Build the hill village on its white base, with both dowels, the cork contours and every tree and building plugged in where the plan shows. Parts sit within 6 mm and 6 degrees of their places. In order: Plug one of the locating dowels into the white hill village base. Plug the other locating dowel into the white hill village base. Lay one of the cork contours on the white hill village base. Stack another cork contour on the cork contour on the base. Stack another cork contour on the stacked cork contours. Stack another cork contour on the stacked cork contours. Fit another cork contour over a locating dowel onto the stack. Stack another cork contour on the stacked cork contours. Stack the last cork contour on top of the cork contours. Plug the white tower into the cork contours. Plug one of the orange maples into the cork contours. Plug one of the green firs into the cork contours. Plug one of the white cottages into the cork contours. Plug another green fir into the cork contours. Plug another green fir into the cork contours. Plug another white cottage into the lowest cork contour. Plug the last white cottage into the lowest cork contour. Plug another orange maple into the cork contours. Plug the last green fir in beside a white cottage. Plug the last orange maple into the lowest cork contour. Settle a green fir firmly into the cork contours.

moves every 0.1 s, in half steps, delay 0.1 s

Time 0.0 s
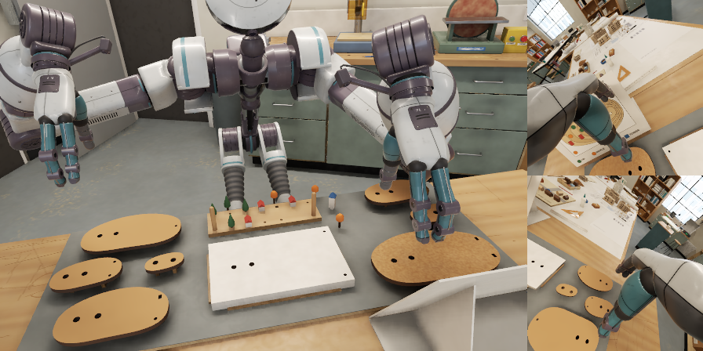C532 R403583406500600500514500401119t521486652i530630654m506630655e325596489 L549593368500600500487500599119t521513652i530370654m506370654e597619457

hold
B496501500
B487505500
B475511500
B462516500
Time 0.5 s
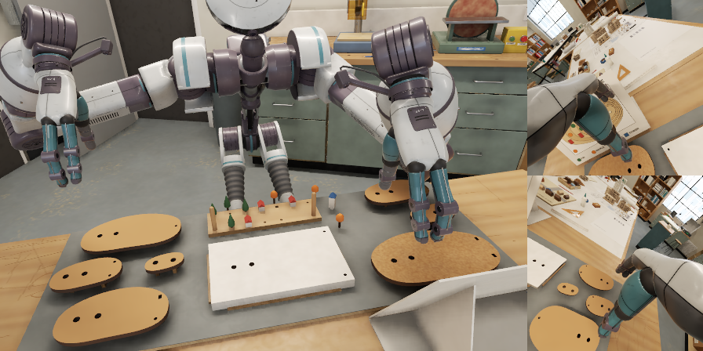C532 R403584409500600500514500401119t521486652i530630654m506630655e326596491 L550594370500600501487499599119t521513652i530370654m506370654e597619459

B452520500
B445523500
B441524500
B441524500
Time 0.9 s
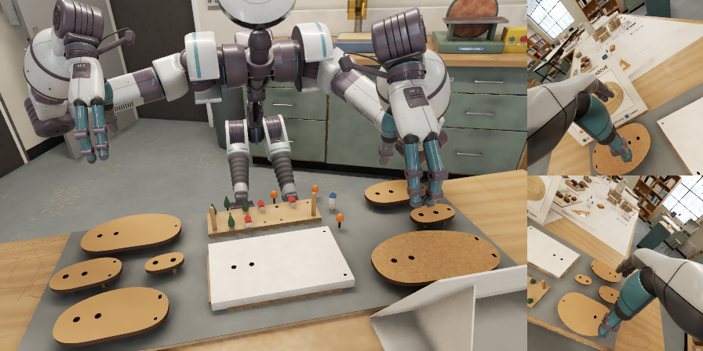C532 R409583431500600500514500401119t521486652i530630654m506630655e331596511 L556593393500600500487500599119t521513652i530370654m506370654e602619478

B444523500
B449521500
B457518500
B469514500
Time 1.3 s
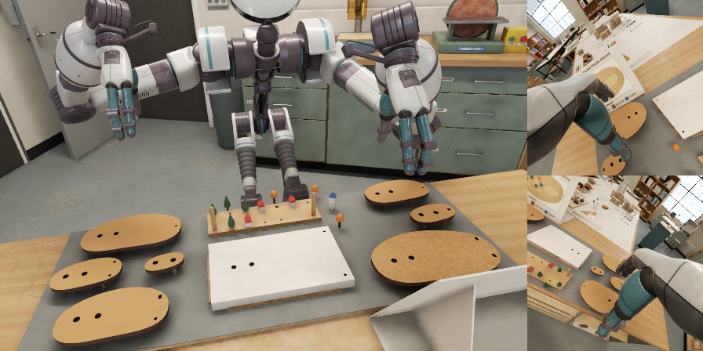C532 R415583456500600500514500401119t521486652i530630654m506630655e337596536 L562593417500600500487500599119t521513652i530370654m506370654e609619503

B481508500
hold
hold
hold
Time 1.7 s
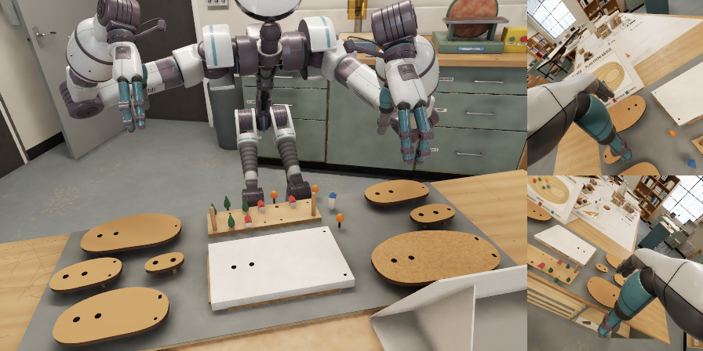C532 R417583463500600499514499401119t521486652i530630654m506630655e340596546 L564593425500600500487500599119t521514652i530370654m506370654e611620513

hold
hold
hold
hold
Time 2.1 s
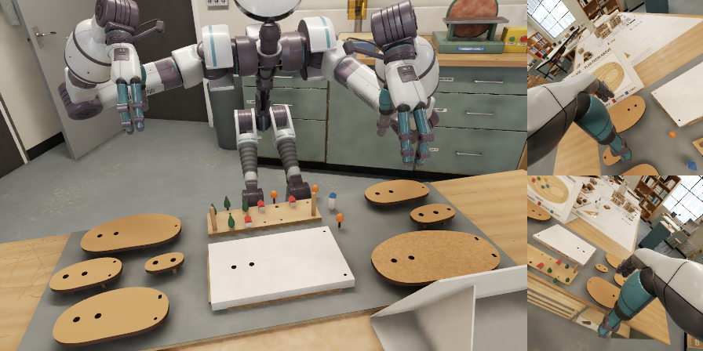C532 R417583462500600500514500401119t521486652i530630654m506630655e340596545 L564593424500600500487500599119t521514652i530370654m506370654e611619513

hold
hold
hold
hold
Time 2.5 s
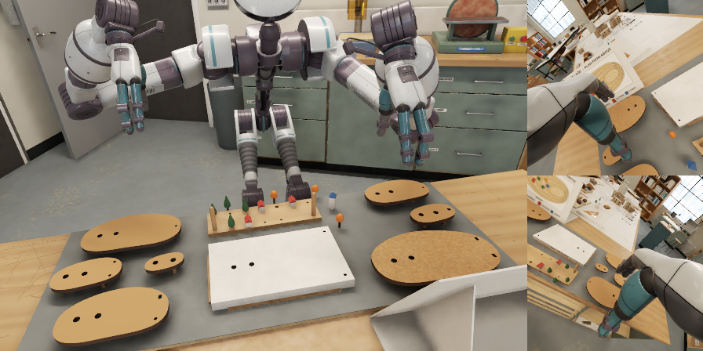C532 R417583462500600500514500401119t521486652i530630654m506630655e340596545 L564593424500600500487500599119t521514652i530370654m506370654e611619513

Ri499500500m500497500
Ri497500500m500476497
Ri494500500m501442479
Ri493500499m502432450
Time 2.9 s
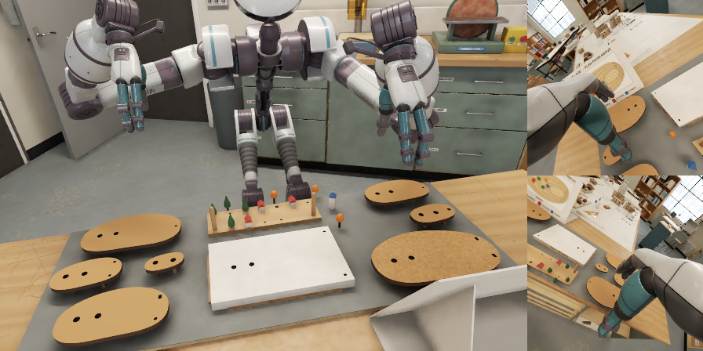C532 R417583462500600500514500401115t521486652i528629654m506614653e340596545 L564593424500600500487500599119t521514652i530370654m506370654e611619513

Rm502453445
Rm502482462
hold
Rm500500495
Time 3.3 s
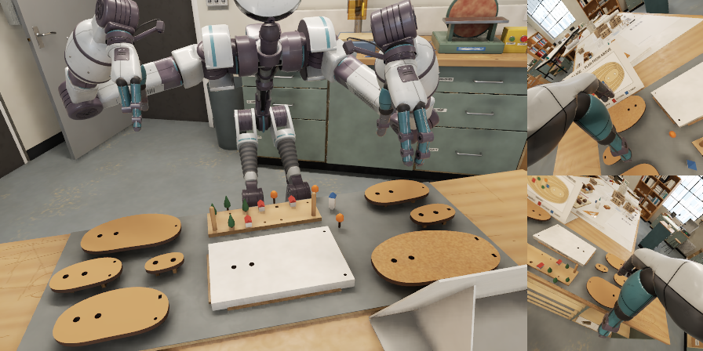C532 R417583462500600500514500401083t521486652i522626654m508554596e340596545 L564593424500600500487500599119t521514652i530370654m506370654e611619513

Ri499499500m500500498
R508508496t500504501i499496500 L509500511e519496511
R519520486499500502500t500507501i500493500 L524500526e545488526
R533536476499500504500t500510501i500493499 L545498545e580476550
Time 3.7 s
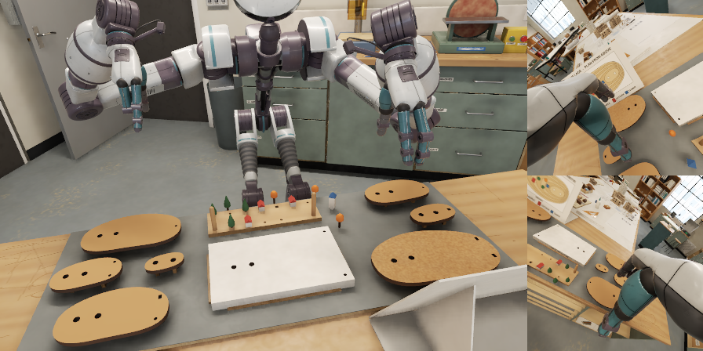C532 R418584462500600500514500401078t521489652i521619656m508554593e340597545 L565593425500600500487500599119t521514652i530370654m506370654e612619513

R546548468500500507500t500510501i500493499 L560500560e607460570
R555558462500500507500t500510500i500493499 L574500572e621450592
R561566457497500508500t500511500i500492500 L579500580e623444608
R560570454497498508500t500511500i500490500 L579498583e606458611
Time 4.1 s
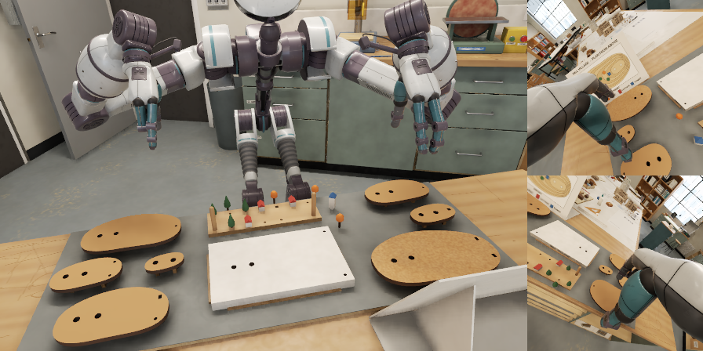C532 R427595454496600500514500401060t522502653i521610655m508554593e346603536 L578594438501600500487500599119t521514652i530370654m506370654e633612527

R563572453497498508500t500510500i500489500 L580500586e582482604
R563570453497500508500t500511500i500489500 L579500583
R563572453499500509500t500510500i500489500 L579500583
R561570452499500509500t500510500i501489500 L581500584
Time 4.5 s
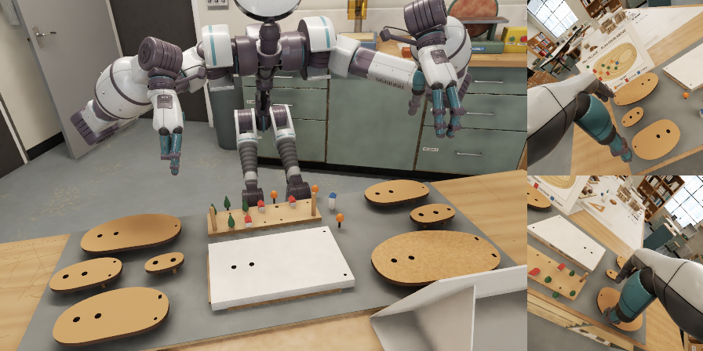C532 R440610444491600499514500401041t522515653i521597655m508554593e355611525 L595593455500600500487500599119t521514652i530370654m506370654e652606548

R560568454497500508500t500509500i501489500 L581500584
R555562458497500508500t500510500i501495500 L581498584
R548556465497500508500t500510500i501495500 L579500583
R539544471t500499500i500498500 L579500583e541456639
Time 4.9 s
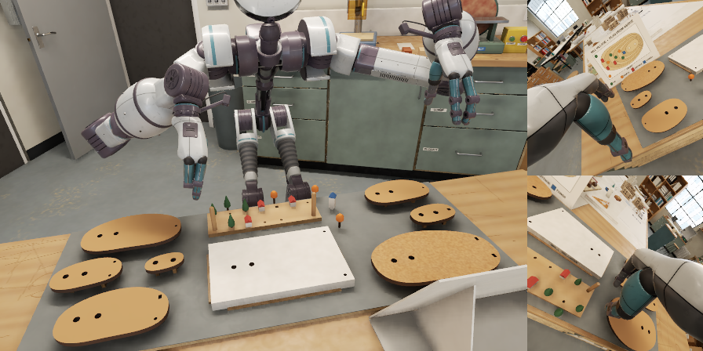C532 R452623435485599499514501401024t521526654i523586655m508554593e366619516 L612593472500600500487500599119t521514652i530370654m506370654e664604571

R529532479498498503500t501507498i501488498m500500498 L577500582e534438646
R518518488t500502500i500499500m500500501 L569498573e525424645
Rt500504500i500500501m500500501 L558498564
Rt499502501i499503501m500500501 L545498548
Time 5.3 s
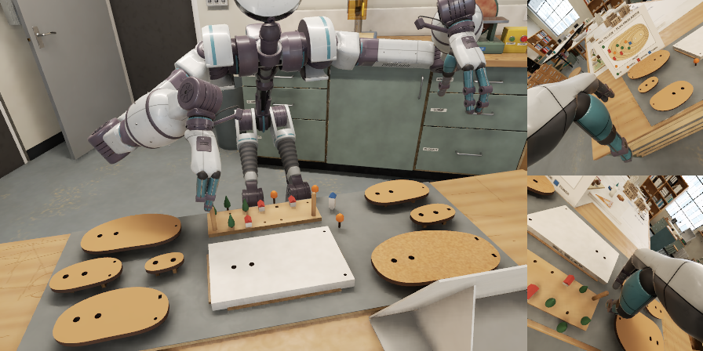C532 R457629431483598498515500401015t522531653i523580654m509554592e372622512 L628594487500600500487500599119t521514652i530370654m506370654e672592601

Rt500509498i501491498m500500498 L534498535500500500500
R498502499t500502500i500500499m500501500 L520498521
Ri500502500m500500501 L509500508
Rm500500501
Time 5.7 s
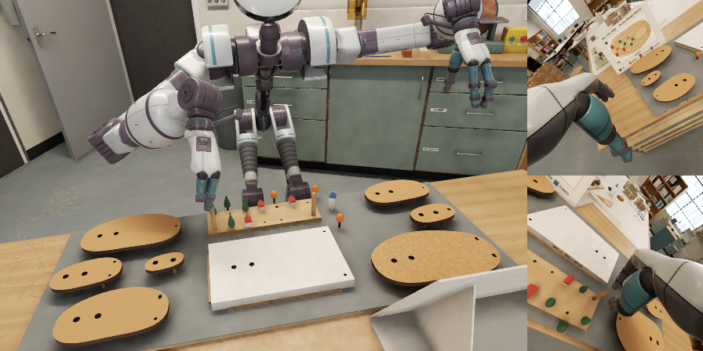C532 R457629431483599497515500401010t522536653i523579654m509555592e372622512 L634593494500600500487500599119t521514652i530370654m506370654e672574621

hold
hold
R505508503
R514524505
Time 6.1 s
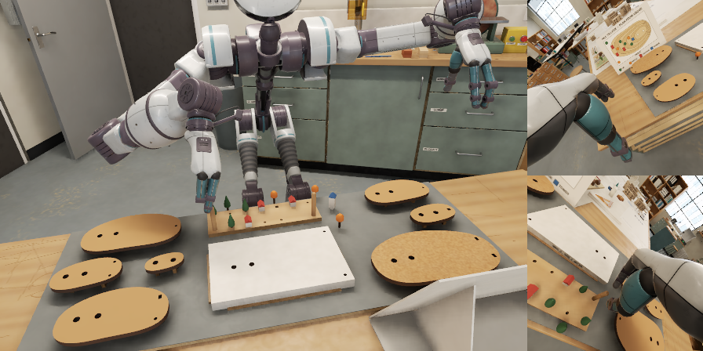C532 R457629431483599497515500401014t521534653i523582655m509554593e372622512 L634593494500600500487500599119t521514652i530370654m506370654e672573622

R514534505
R507532500
R502522501
hold
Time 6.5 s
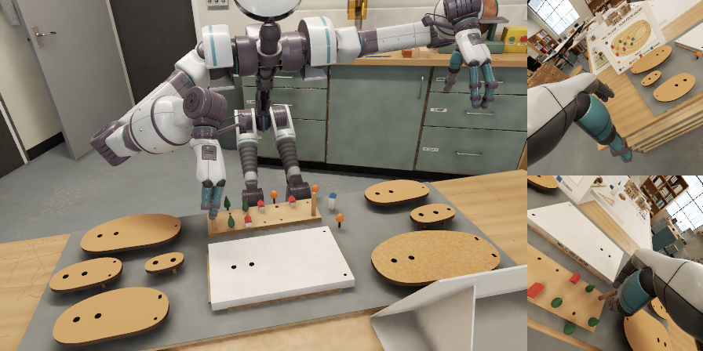C532 R459636431483598497515500401014t521534653i523582655m509554593e372624513 L634593494500600500487500599119t521514652i530370654m506370654e672573622

R500502500
hold
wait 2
Rt500503500i500499500
Rt500506500i500496500
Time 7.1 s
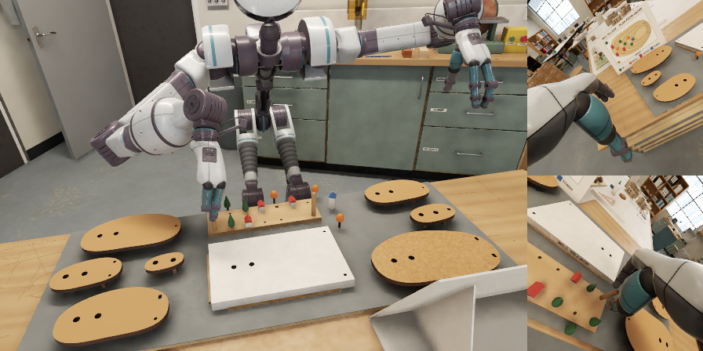C532 R459636431483599497515500401014t521534653i523582655m509554593e372625514 L634593494500600500487500599119t521514652i530370654m506370654e672573622

hold
Rt500505500i500496500
Rt500504500i501496500
Rt500504500i501496500
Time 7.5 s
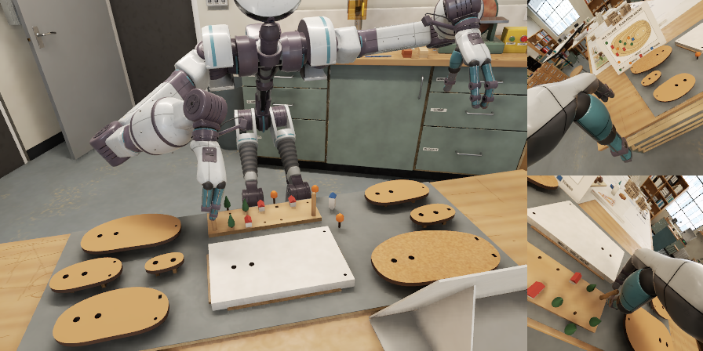C532 R459636431483599497515500401005t522541653i523577655m509554593e372625514 L634593494500600500487500599119t521514652i530370654m506370654e672573622

Rt500504500i501496500
Rt500505500i500496500
Rt500505500i500496500
Rt500502499i500498499
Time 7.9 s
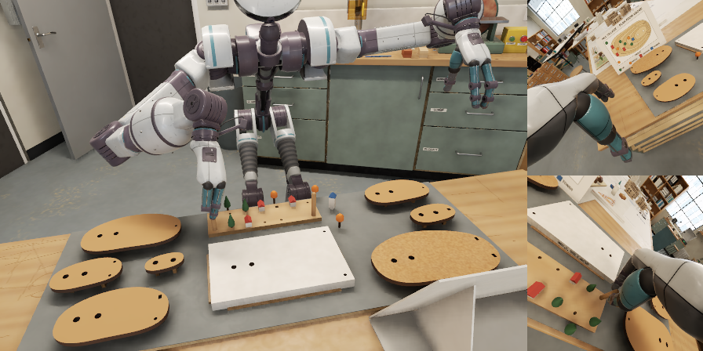C532 R459636431483599497515500401000t522544654i524574655m509554593e372625513 L634593494500600500487500599119t521514652i530370654m506370654e672573622

Rt501505498i501495498m500500497
Rt501508497i502492497m500499496
hold
Rt501509497i501491497m500500496
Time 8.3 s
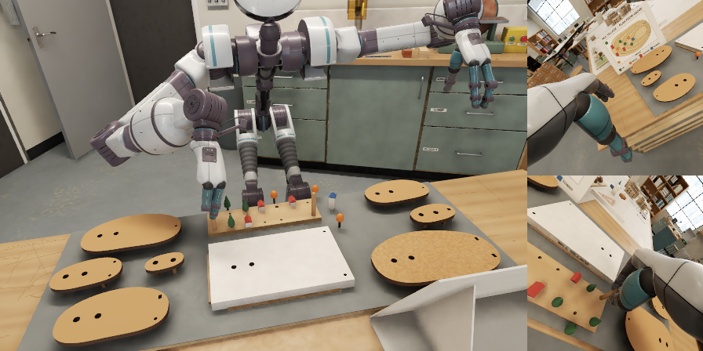C532 R459636431483599497515500401000t522545653i525573654m509554590e372625514 L634593494500600500487500599119t521514652i530370654m506370654e672573622

Rm500500496
Rm500500496
Ri501492498m500500496
R500496500
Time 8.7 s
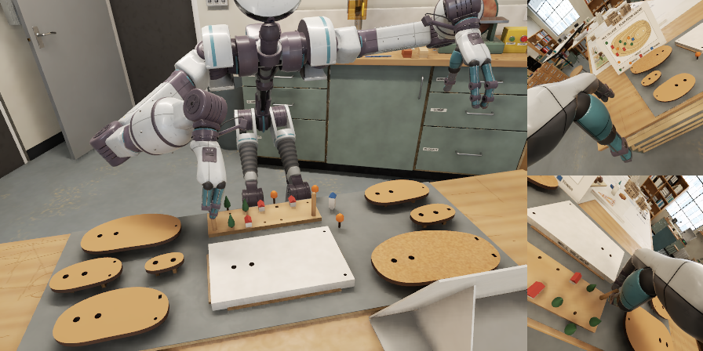C532 R459636431483599497515500401000t522546653i524573654m509554585e372625514 L634593494500600500487500599119t521514652i530370654m506370654e672573622

R500478500m500500496e507498493
R502460494
R512448472498500499500t500508498m500501497e517464468
R523446445e529448454
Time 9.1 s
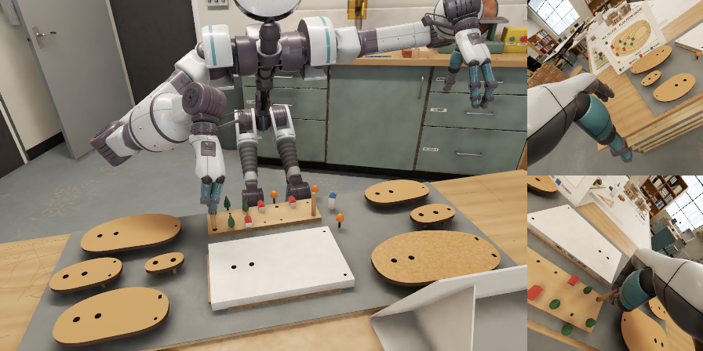C532 R459631430483599497515500401000t522546653i524573655m509554581e373624512 L634593494500600500487500599119t521514652i530370654m506370654e672573622

R533454419499502502500
R540468406m500501498
R543482401498500499500
R542490403
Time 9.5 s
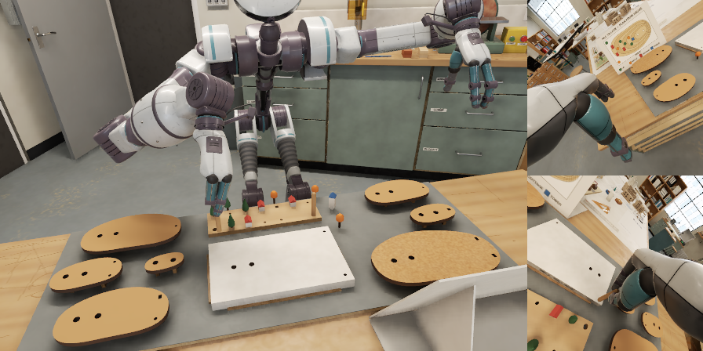C532 R466622413482598498514500401000t521546653i524573655m509556579e383616501 L634593494500600500487500599119t521514652i530370654m506370654e672574622

R536500415 L500498500
R529508433
R517518454
R510522475e517514497
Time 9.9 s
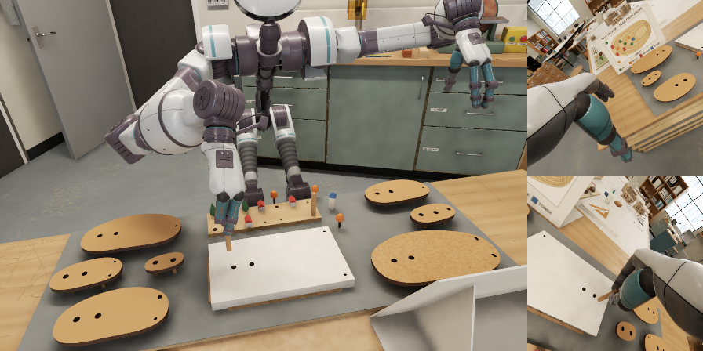C532 R473622397483599498514500401000t521546653i524573655m509556578e395612492 L635593494500600500487500599119t521514652i530370654m506370654e672574622

R502518489
hold
R500500500497500501500
hold
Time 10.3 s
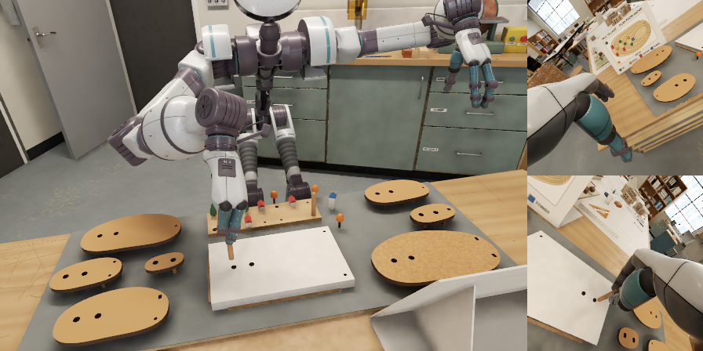C532 R474625394483598497515499401000t521546653i524573655m509556578e397614492 L634593494500600500487500599119t521514652i530370654m506370654e672573622

hold
R500510500494500498500
R501518503492498497500
R501524506492498497500
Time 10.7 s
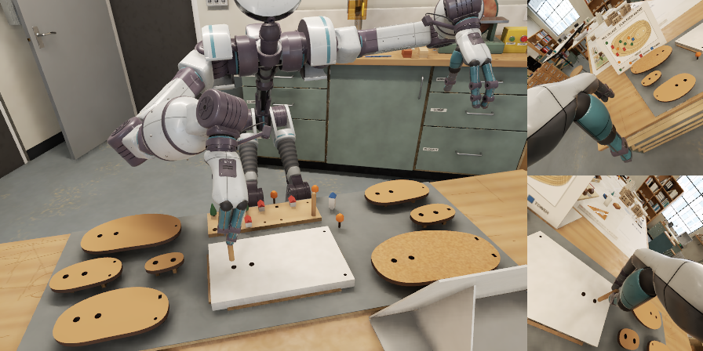C532 R474626394483598493515496401000t521546653i524573655m509556578e397615492 L635593494500600500487500599119t521514652i530370654m506370654e672573622

R501524503
R502522501
R500520500
hold
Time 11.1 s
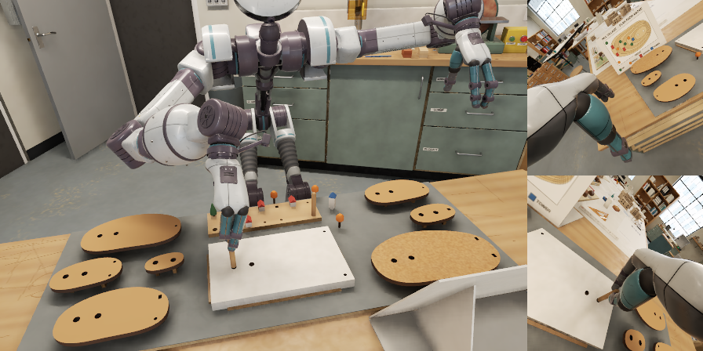C532 R474631395484598491515493401000t521546653i524573655m509556578e394618495 L634593494500600500487500599119t521514652i530370654m506370654e672573622

hold
R500500500
hold
Rt501506498i501493498
R500504500t500502499i500498499
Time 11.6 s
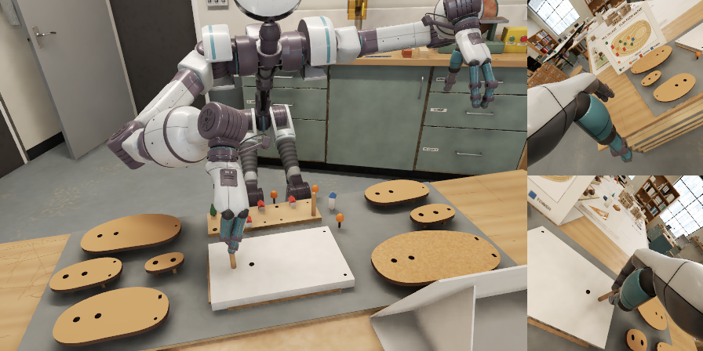C532 R474632395484598491515493401000t521546653i524573655m509556578e394618495 L634593494500600500487500599119t521514652i530370654m506370654e672573622

R500508500t500499500i500501500
R500508500
R500506500t500499500i500501500
Rt500499500i500501500
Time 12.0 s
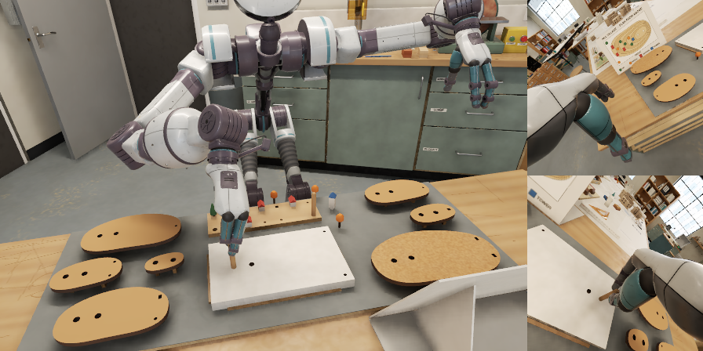C532 R474634395484598491515493401001t521544653i524575655m509556578e394619495 L634593494500600500487500599119t521514652i530370654m506370654e672573622

Rt500497500i499503500
Rt500494500i499505500m500498503
Ri499504500m500499505
Ri500501500m500499510
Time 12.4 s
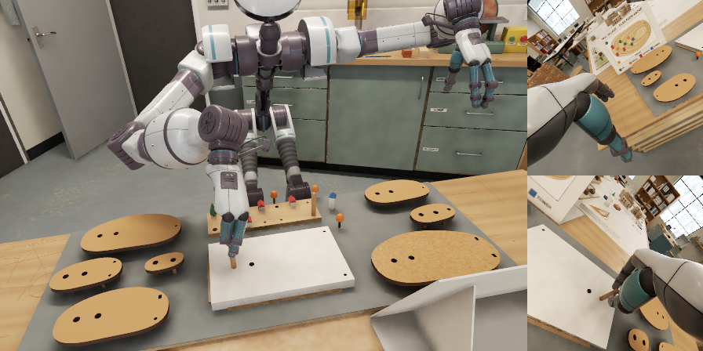C532 R474634395484598491515493401006t521540653i523579655m509555580e394619495 L634593494500600500487500599119t521514652i530370654m506370654e672573622

R500494500t501497500i500501500
R500478500t501496500i500503500m500500504
R502456501m500500503
R505436506m500500503e510476485
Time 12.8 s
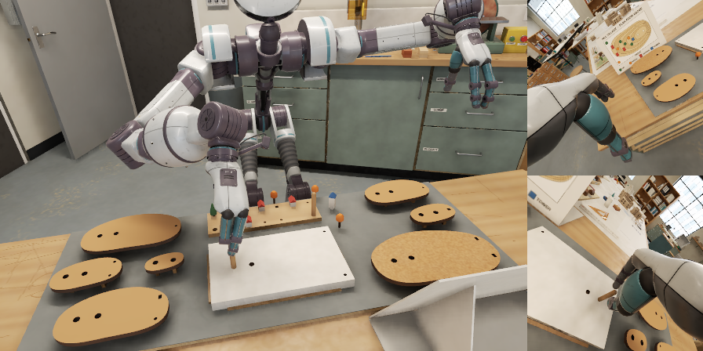C532 R474631395484598491515493401012t522536653i523581655m509554588e394618495 L634593494500600500487500599119t521514652i530370654m506370654e672573622

R518434520t500499500e516478484
R544452542m500500503e516476484
R564478563503500499500e512468486
R573498574504500501500e519480486
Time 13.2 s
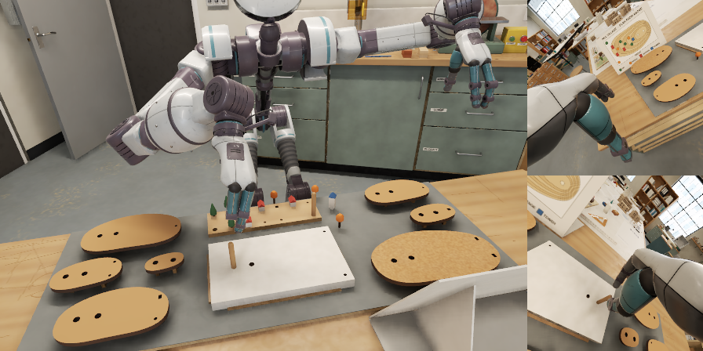C532 R480619401485598491515493401014t522534653i523583655m509554592e396613492 L634593494500600500487500599119t521514652i530370654m506370654e672574622

R573506574e525486485
R576514573504500501500e523482484
R574516572504500501500e524474482
R571520573504500501500e527466482
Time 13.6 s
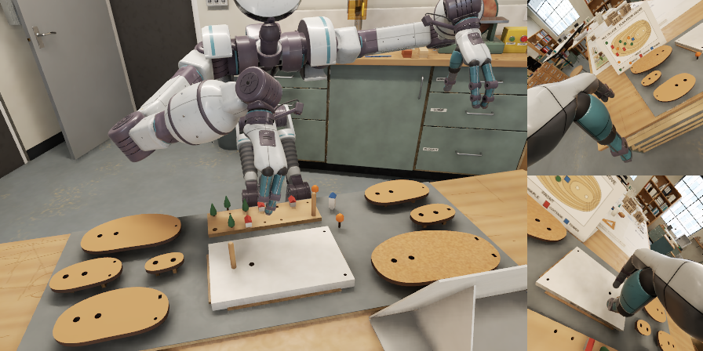C532 R496621416484598493515495401014t522534653i523583655m509554593e400609489 L634593494500600500487500599119t521514652i530370654m506370654e672574622

R571522573504500501500e527458482
R571520570504500501500e535464480
R566522567504500501500e537470481
R559522559e536472483
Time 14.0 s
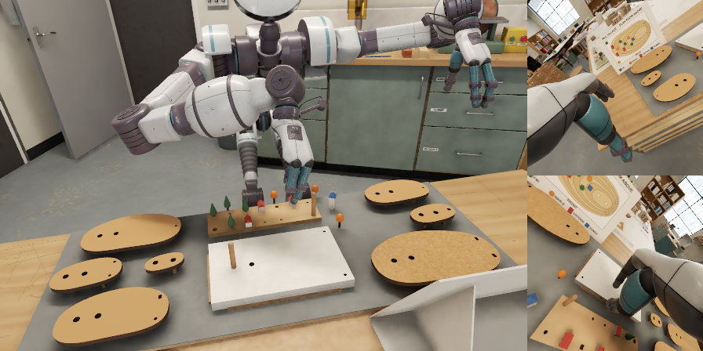C532 R511625431484598495515497401014t522534653i523583655m509554593e405602485 L634593494500600500487500599119t521514652i530370654m506370654e672574622

R549516548503500499500e529464486
R537514538e522468489
R524510526503500499500e517482492
R511506512
